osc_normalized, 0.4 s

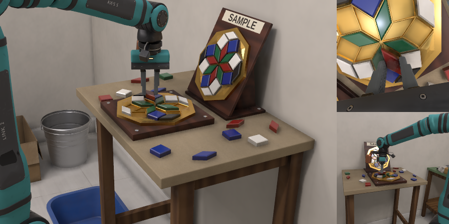R 529 207 68, -1 0 -100, -91 41 0, 25. Camera -67 -995 579, 44 80 -40, 88 -48 1

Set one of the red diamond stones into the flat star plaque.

[-0.001, -0.001, -0.112, 0.000, 0.000, 0.000, 1.00]
